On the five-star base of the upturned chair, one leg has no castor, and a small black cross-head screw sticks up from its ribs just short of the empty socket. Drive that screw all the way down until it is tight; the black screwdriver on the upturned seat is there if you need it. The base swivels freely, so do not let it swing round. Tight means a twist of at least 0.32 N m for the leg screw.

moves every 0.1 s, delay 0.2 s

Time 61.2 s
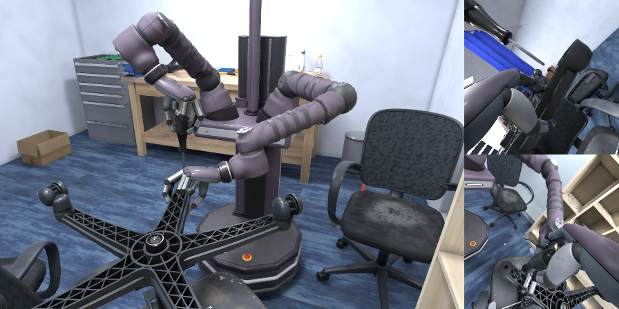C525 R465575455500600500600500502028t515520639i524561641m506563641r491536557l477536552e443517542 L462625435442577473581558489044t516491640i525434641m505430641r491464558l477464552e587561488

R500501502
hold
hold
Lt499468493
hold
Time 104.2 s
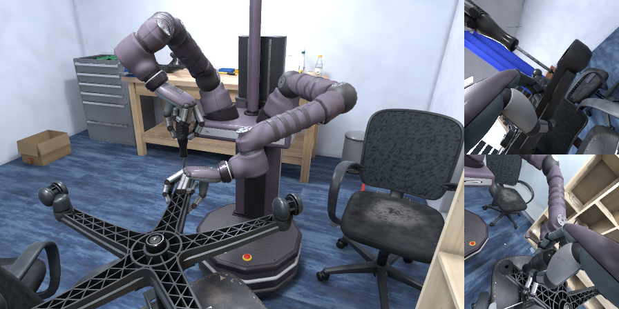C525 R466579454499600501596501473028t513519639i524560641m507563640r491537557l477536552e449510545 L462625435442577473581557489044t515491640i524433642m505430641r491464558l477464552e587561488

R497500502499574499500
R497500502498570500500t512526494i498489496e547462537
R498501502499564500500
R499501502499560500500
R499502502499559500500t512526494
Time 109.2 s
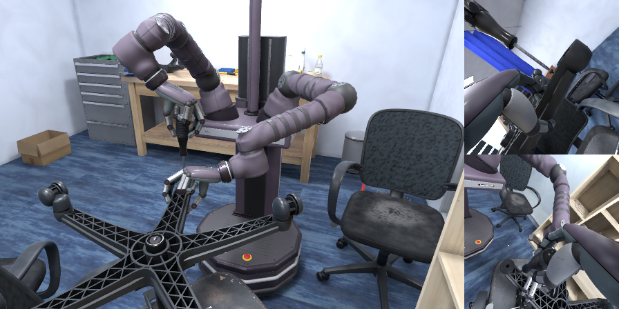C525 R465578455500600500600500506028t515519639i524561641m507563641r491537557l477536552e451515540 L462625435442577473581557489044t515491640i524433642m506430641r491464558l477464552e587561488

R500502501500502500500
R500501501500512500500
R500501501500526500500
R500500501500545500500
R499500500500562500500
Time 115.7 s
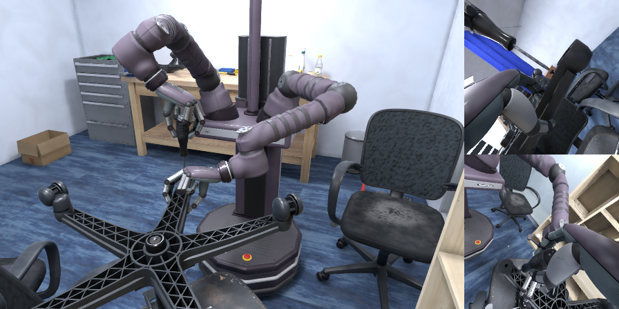C525 R466578453500600500600500506028t516519640i524561641m507563641r491537557l477536552e452517538 L462625435442577473581557489044t515491640i524434642m506430641r491464558l477464552e587560488

hold
hold
hold
hold
hold
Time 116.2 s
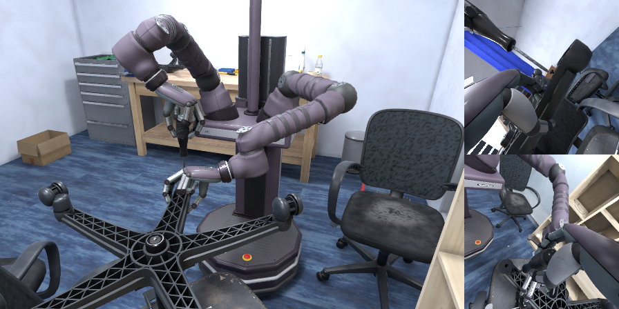C525 R466578453500600500600500506028t516519640i523561641m506563641r491537557l477536552e452517538 L462625435442577473581557489044t515491640i524434642m506430641r491464558l477464552e587560488

hold
hold
hold
hold
hold
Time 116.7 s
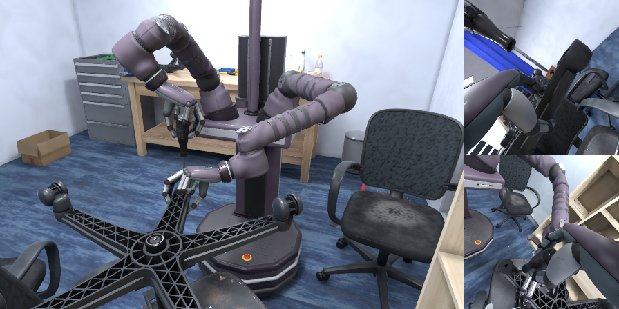C525 R466578453500600500600500506028t516519640i523561641m506563641r491537557l477536552e452517538 L462625435442577473581557489044t515491640i524434642m506430641r491464558l477464552e587560488

hold
R500499503
R499499504
R499500504t499525493
hold
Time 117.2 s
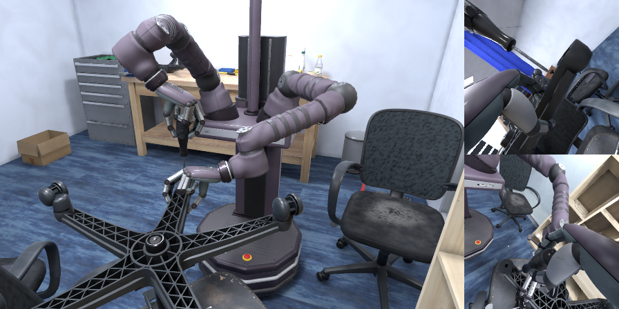C525 R466578454500600500600500506028t516519640i523561641m506563641r491537557l477536552e452516538 L462625435442577473581557489044t515491640i524434642m506430641r491464558l477464552e587560488

R500500503
R500501502
R500502502
R500502502500502500500
R500502501500512500500t503525493
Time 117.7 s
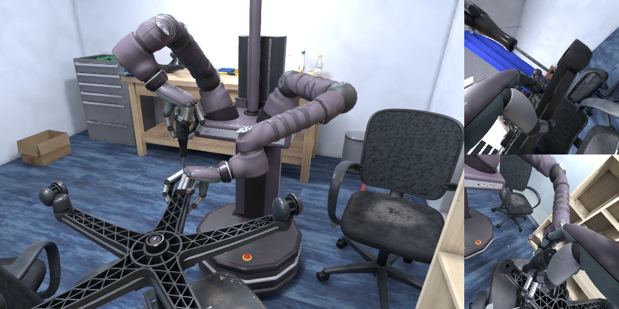C525 R465578454500600500600500505027t513520639i523561641m506563641r491537557l477536552e452516539 L462625435442577473581557489044t515491640i524434642m506430641r491464558l477464552e587560488

R499502501500526500500
R499502501500546500500
R498502501500562500500
R498502502500572500500
R497502503499576500500e536454546
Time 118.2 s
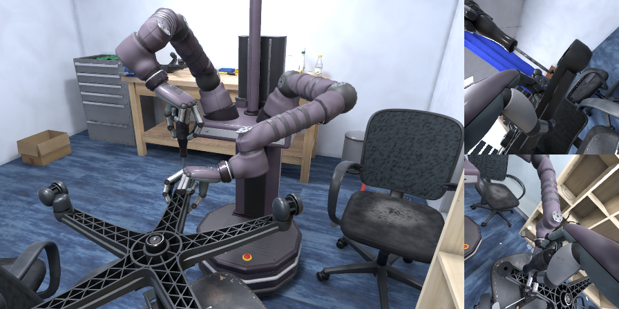C525 R466579454500600501593501464027t513519639i523561641m506563640r491537557l477536552e451505548 L462625435442577473581557489044t515491640i524434642m506430641r491464558l477464552e587561488

R497503503499572500500
R498501503499566500500
R498499502499562500500
R499497502499560501500e597500506
R500497501499560502500
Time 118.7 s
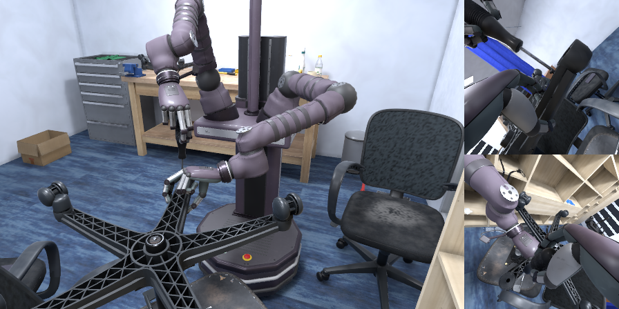C525 R465580454501600502521502402028t514519639i523561641m506563640r491537557l477536552e470491562 L461625435442577473581557489044t515491640i524434642m506430641r491464558l477464552e587561488

R499496500499563502500
R499496500499566502500
R499495500499571502500t504526493
R500495500499574502500
R500496500499577502500
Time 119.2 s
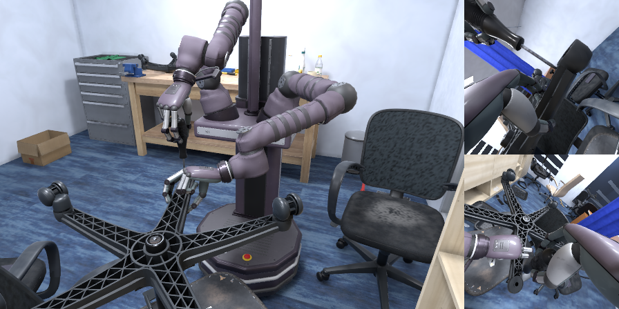C525 R464580454502600501436502423028t514519639i523561641m506563640r491537557l477536552e513504558 L462625435442577473581557489044t515491640i524434642m506430641r491464558l477464552e587561488

R500498501500578502500
R499499502500573502500
R499499502501562502500
R499499503501536502500
R500498503501501501500
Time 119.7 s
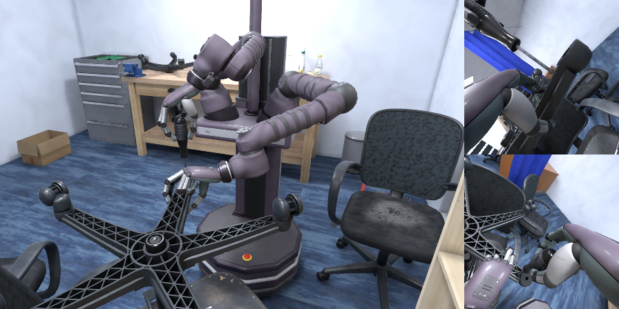C525 R464579454500600499402500522028t515519639i523561641m506563640r491537557l477536552e518529540 L462625435442577473581557489044t515491640i524434642m506430641r491464558l477464552e587560488

R501495502500470500500e519485521
R501491502500450500500e526470536
R500488502500439500500e518458543
R500488502500431500500e501445545
R501491502499426500500
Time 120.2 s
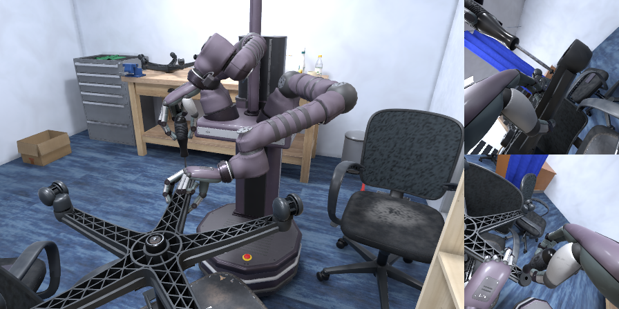C525 R464578454501600500401501483028t515519639i523561641m506563640r491537557l477536552e522523547 L462625435442577473581557489044t515491640i524434642m506430641r491464558l477464552e587561488

R501494502499425501500
R502497502498426501500
R502499502498429500500
R502498502498432499500t501526493i498487495
R501495501498436499500
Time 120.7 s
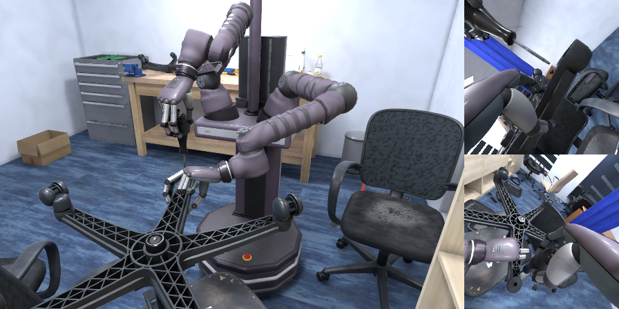C525 R465577454500600502464502407028t515519639i523561641m506563640r491537557l477536552e501496562 L462625435442577473581557489044t515491640i524434642m506430641r491464558l477464552e587561488

R500492501497438499500
R500490501497437499500e416509489
R499491501498434498500e431523477
R499493501498429498500e446535464
R499495501499425498500
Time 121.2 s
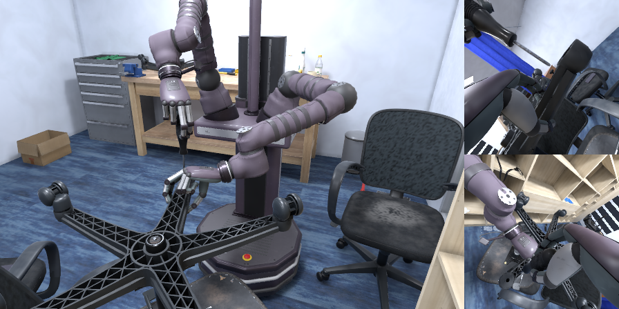C525 R466576454498600502560503420028t514519639i523561641m506563640r491537557l477536552e463493560 L462625435442577473581557489044t515491640i524434642m506430641r491464558l477464552e587561488

R498498501499427497500
R497501502500435497500
R496504502500450498500
R497505503500469498500
R498505502
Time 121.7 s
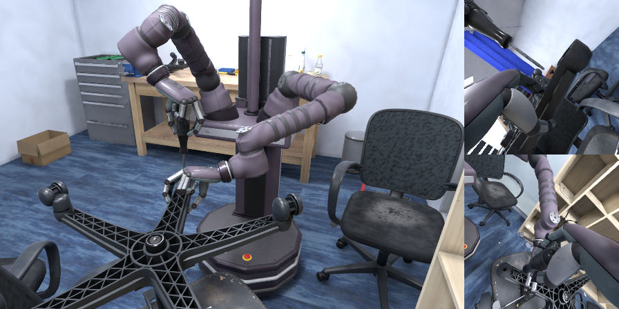C525 R466576454499600500600501493028t514519639i523561641m506563640r491537557l477536552e452512542 L462625435442577473581557489044t515491640i524434642m506430641r491464558l477464552e587560488

R499503502
hold
hold
hold
R499499504
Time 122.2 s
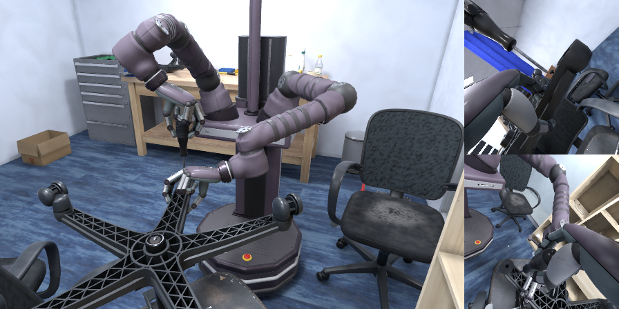C525 R465578454500600500600500506028t514519639i523561641m506563640r491537557l477536552e452516539 L462625435442577473581557489044t515491640i524434642m506430641r491464558l477464552e587560488

R498499506
R498498506
hold
hold
hold
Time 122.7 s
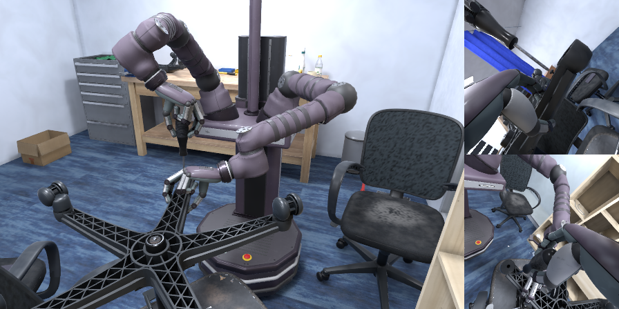C525 R465578455500600500600500506028t514519639i523561641m506563640r491537557l477536552e452515540 L462625435442577473581557489044t515491640i524434642m506430641r491464558l477464552e587560488

hold
hold
hold
hold
hold
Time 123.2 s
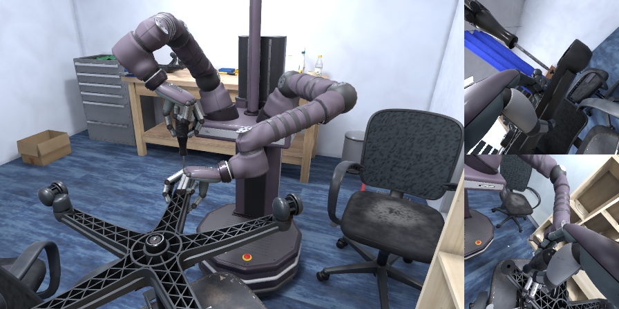C525 R465578455500600500600500506028t514519639i523561641m506563640r491537557l477536552e452515540 L462625435442577473581557489044t515491640i524434642m506430641r491464558l477464552e587560488

hold
hold
hold
hold
hold
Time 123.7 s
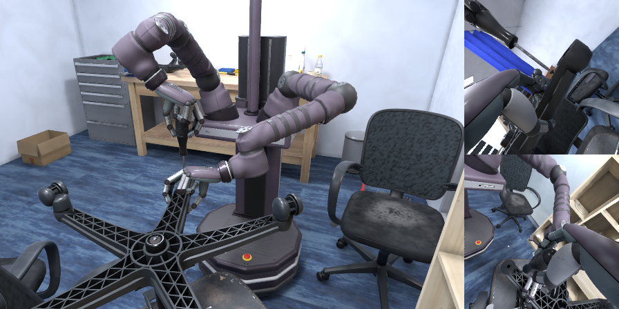C525 R465578455500600500600500506028t514519639i523561641m506563640r491537557l477536552e452515540 L462625435442577473581557489044t515491640i524434642m506430641r491464558l477464552e587560488

hold
hold
hold
hold
hold
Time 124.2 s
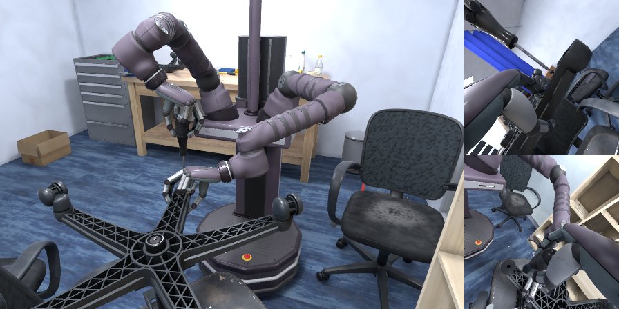C525 R465578455500600500600500506028t514519639i523561641m506563640r491537557l477536552e452515540 L462625435442577473581557489044t515491640i524434642m506430641r491464558l477464552e587560488

Rt503526494i498486495m500488496
hold
hold
hold
hold
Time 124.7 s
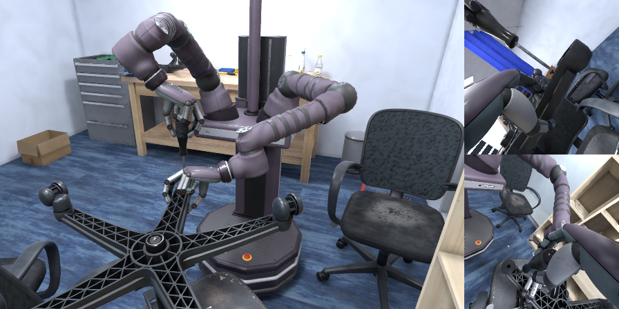C525 R465578455500600500600500506027t515519640i523561641m506563641r491537557l477536552e452515540 L462625435442577473581557489044t515491640i524434642m506430641r491464558l477464552e587560488

hold
hold
R499500502
R498500502
hold
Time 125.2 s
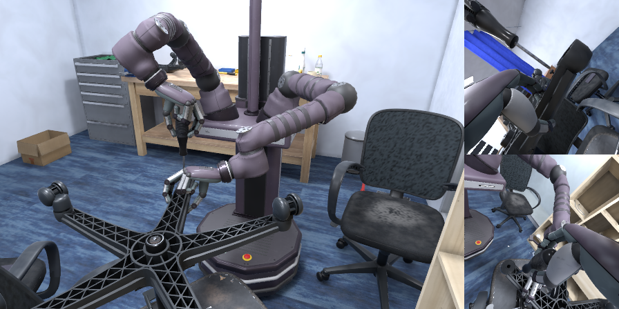C525 R465578455500600500600500506027t515519640i523561641m506563641r491537557l477536552e452515540 L462625435442577473581557489044t515491640i524434642m506430641r491464558l477464552e587560488

R498500501
R499501501
R499502501
R500502502
R500503502500502501500
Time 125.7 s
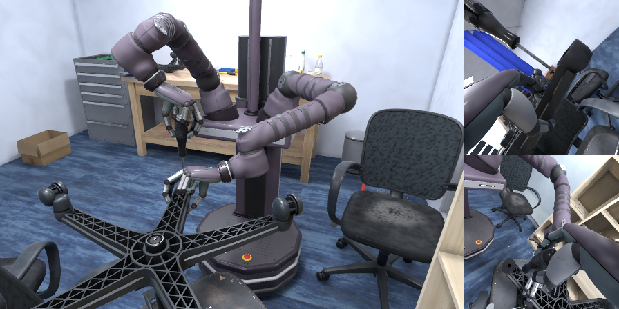C525 R464578455500600500600500506027t515519640i523561641m506563641r491537557l477536552e451515540 L462625435442577473581557489044t515491640i524434642m506430641r491464558l477464552e587560488

R501503502500512501500
R501503501500526500500
R501503500500546500500
R501503500500562500500e510454543
R501504500500573500500
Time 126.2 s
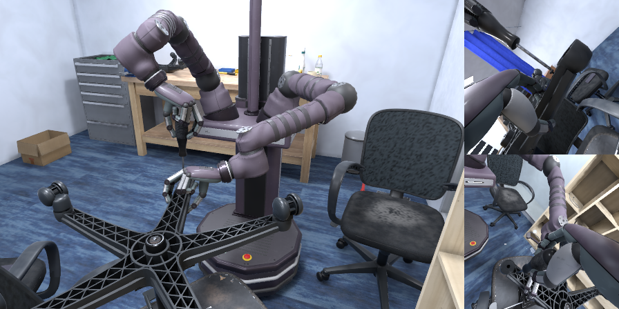C525 R465578455500600500598500482027t515519640i524561641m506563641r491537557l477536552e451509545 L462625435442577473581557489044t515491640i524434642m506430641r491464558l477464552e587561488

R500504501500576500500
R498504501499573499500
R498505501499567499500e567477523
R498505501499563500500
R498505501500562501500
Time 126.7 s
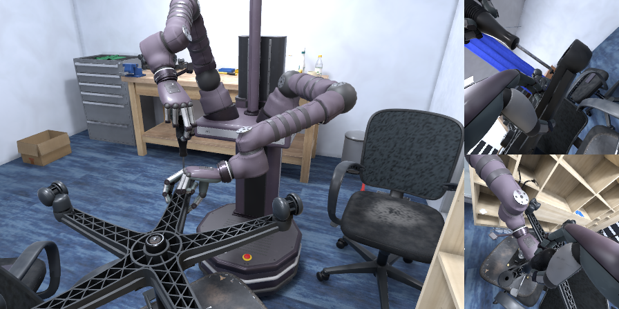C525 R465579454500600501537501407027t515519640i523561641m506562640r491537557l477536552e466492562 L462625435442577473581557489044t515491640i524434642m506430641r491464558l477464552e587561487

R498505501500563501500i498488495m500488495
R498504501499566501500
R498503502499569502500
R499503501499572502500
R500503501500575502500
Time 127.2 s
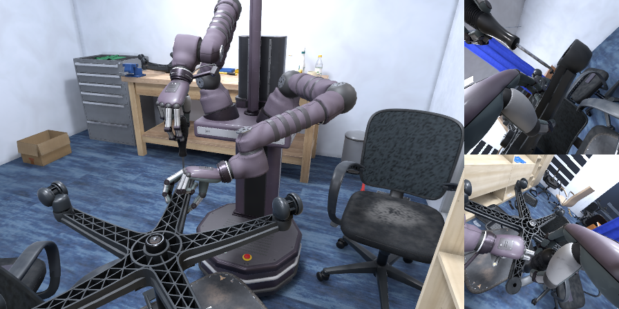C525 R464579454502600501441502419027t515519640i524560640m506562639r491537557l477536552e507500560 L461625435442577473581557489044t515491640i524433642m506430641r491464558l477464552e587561487

R500503501500577502500
R499503502500578501500
R499503503500571501500
R499503503501560501500
R499503503501530501500
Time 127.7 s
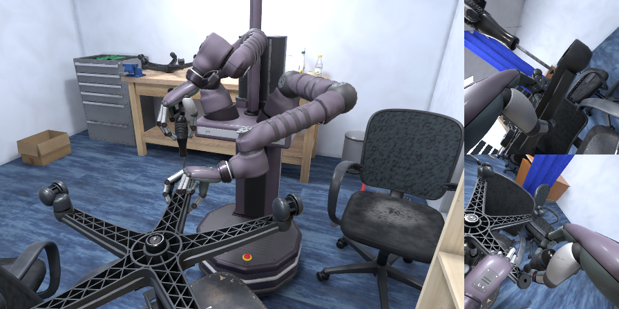C525 R464579453501600499400501510027t515519640i524560640m506562639r491537557l477536552e520527543 L462625435442577473581557489044t515491640i524434642m506430641r491464558l477464552e587561488

R500502503501495500500e504503501
R501499503501465500500
R501495503500447500500
R501492502500436500500
R501489502500429500500
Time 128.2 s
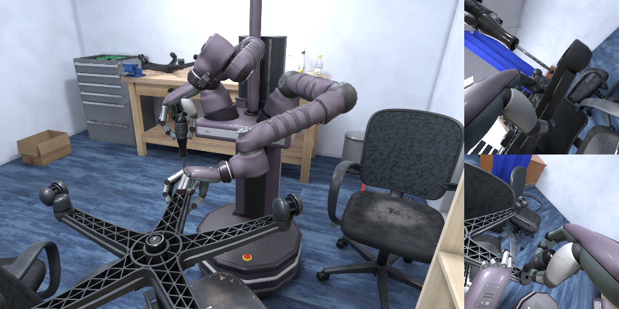C525 R464578454500600500400500497027t515519640i524561640m506562640r491537557l477536552e521527544 L462625435442577473581557489044t515491640i524434642m506430641r491464558l477464552e587561488

R501491502499426501500
R502494503499427501500
R502498503498428500500
R502499503498430500500
R502497502498432499500e388459512
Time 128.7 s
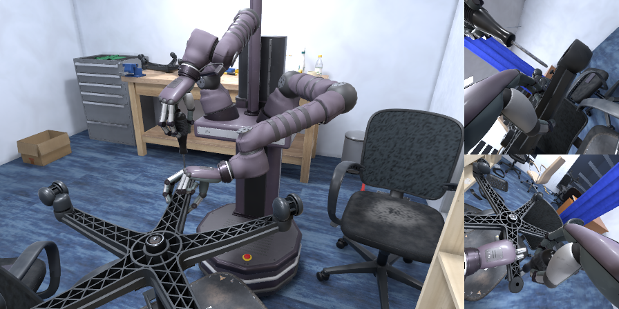C525 R465577454500600502449502414028t515519640i524561640m506562640r491537557l477536552e509501560 L462625435442577473581557489044t515491640i524434642m506430641r491464558l477464552e587561488

R502494502497435499500
R501492501497437499500
R500492501497436499500
R499492501498432499500e432525475
R499493501498428498500e448537462
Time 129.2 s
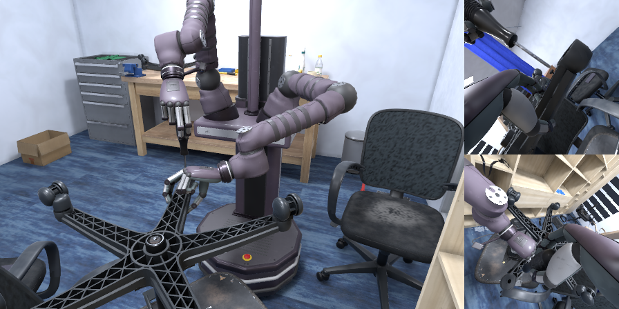C525 R466577454498600502546502411027t515519640i524561640m506562640r491537557l477536552e468491562 L462625435442577473581557489044t515491640i524434642m506430641r491464558l477464552e587560488

R499495501499424498500t501526493i498488496e464548451
R498498502499428497500e478554447
R498502502500437498500
R497504503500454498500
R499505503500473499500
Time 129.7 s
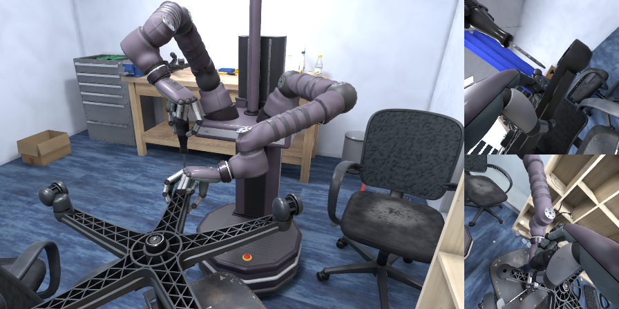C525 R466576454499600500598501482028t515519640i524561640m506562640r491537557l477536552e453508545 L462625435442577473581557489044t515491640i524434642m506430641r491464558l477464552e587560488

R499504503500488499500
R500502502
hold
hold
hold
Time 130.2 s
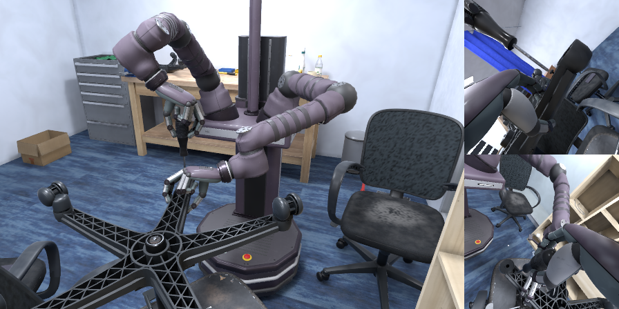C525 R465578454500600500600500505028t515519640i524561640m506562640r491537557l477536552e453515539 L461625435442577473581557489044t515491640i524434642m506430641r491464558l477464552e587560488

hold
R500499502
hold
hold
hold
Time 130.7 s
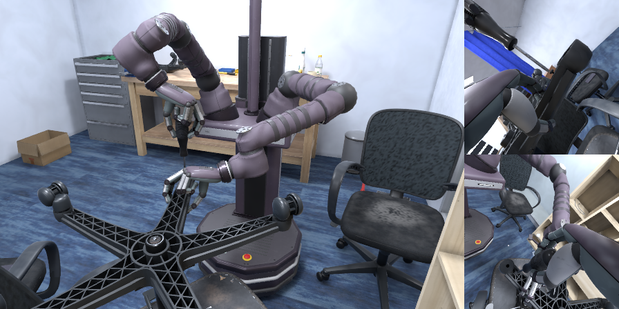C525 R465578454500600500600500505028t515519640i524561640m506562640r491537557l477536552e453515539 L462625435442577473581557489044t515491640i524434642m506430641r491464558l477464552e587560488

hold
hold
R498499502
R497498503
hold
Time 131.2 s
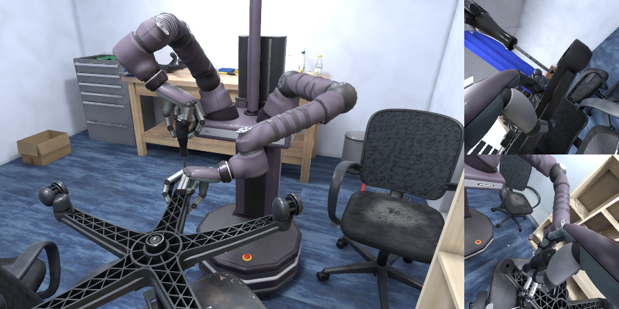C525 R465578454500600500600500505028t515519640i524561640m506562640r491537557l477536552e453515539 L462625435442577473581557489044t515491640i524434642m506430641r491464558l477464552e587560488

hold
hold
hold
hold
hold
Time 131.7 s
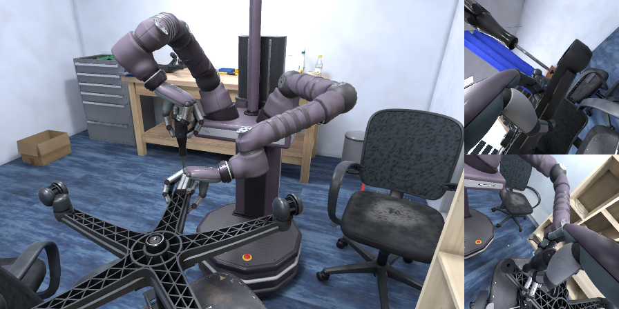C525 R465578455500600500600500505028t515519640i524561640m506562640r491537557l477536552e453515539 L462625435442577473581557489044t515491640i524434642m506430641r491464558l477464552e587560488

hold
hold
R500500502
hold
R500501502
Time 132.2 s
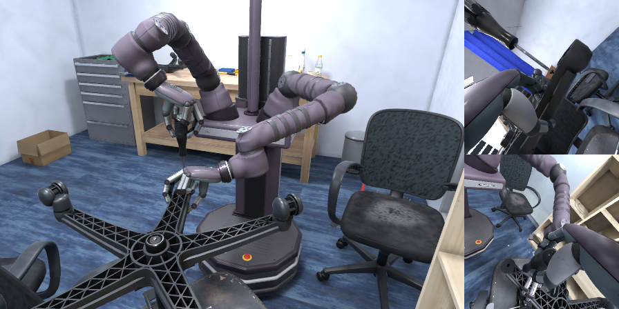C525 R465578455500600500600500505028t515519640i524561640m506562640r491537557l477536552e453515539 L462625435442577473581557489044t515491640i524434642m506430641r491464558l477464552e587560488

R499501502t502525494m500487495
R499502501
R500502501
hold
R500500502500502500500
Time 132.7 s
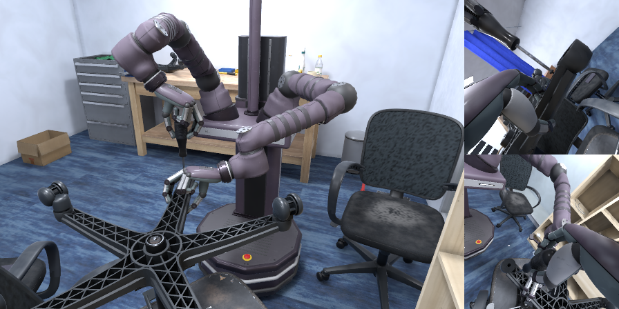C525 R464579455500600500600500505028t515519640i524561640m506562640r491537557l477536552e453515539 L462625435442577473581557489044t515491640i524434642m506430641r491464558l477464552e587560488

R500500502500512500500
R501500502500526500500
R502500501500545500500
R502501501500561500500
R501501501500572500500t505525494m499486494
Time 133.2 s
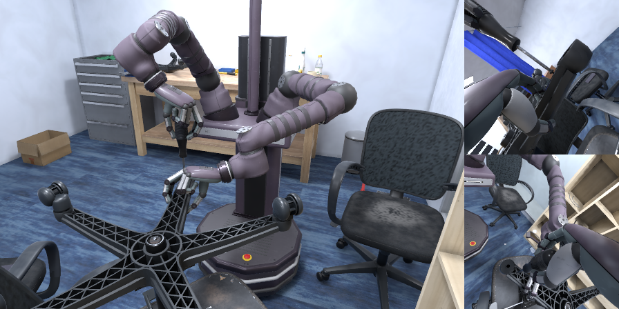C525 R465579455500600500598500481027t513519640i524560640m506563640r491537557l477536552e452509545 L462625435442577473581557489044t515491640i524434642m506430641r491464558l477464552e587560488

R500501501499576500500t509525494e537456545
R499501501499573500500
R499502500499568500500t512526494
R498502500499564500500e586490513
R499502500499564501500t513526494
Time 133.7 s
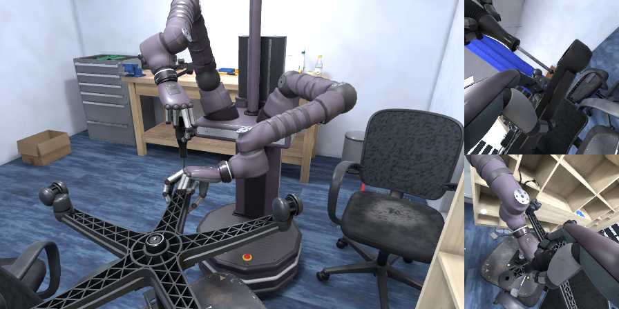C525 R466579454500600502537501407027t509519639i524559640m506563640r491537557l477536552e467492561 L462625435442577473581557489044t515491640i524434642m506430641r491464558l477464552e587561488

R499502501499565501500
R499501501499568502500
R498500501499570502500
R499500500500573502500 Li497517494m500517493
R500500500500576502500
